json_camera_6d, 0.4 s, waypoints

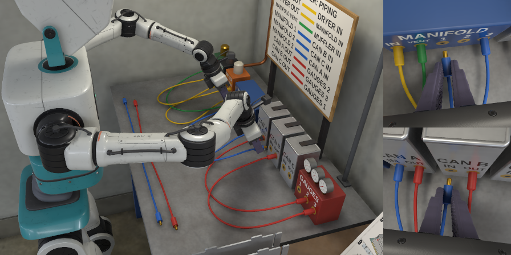R 226 66 1391, 36 55 75, 28 71 -65, 14. L 155 -81 1584, 44 73 52, 27 44 -86, 14. Base. Camera 1815, 0 -79 -61
{"right": {"position": [0.226, 0.066, 1.391], "rotation": [0.893, -0.439, -0.100, 0.276, 0.709, -0.648], "gripper": 0.014}, "left": {"position": [0.155, -0.081, 1.584], "rotation": [0.854, -0.521, 0.006, 0.273, 0.438, -0.857], "gripper": 0.014}, "base": [0.000, 0.000, 0.000]}

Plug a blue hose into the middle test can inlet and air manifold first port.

{"right": {"position": [0.240, 0.072, 1.400], "rotation": [0.893, -0.438, -0.100, 0.276, 0.710, -0.649], "gripper": 0.000}, "left": {"position": [0.168, -0.076, 1.594], "rotation": [0.853, -0.521, 0.007, 0.274, 0.438, -0.856], "gripper": 0.000}, "base": [0.000, 0.000, 0.000]}
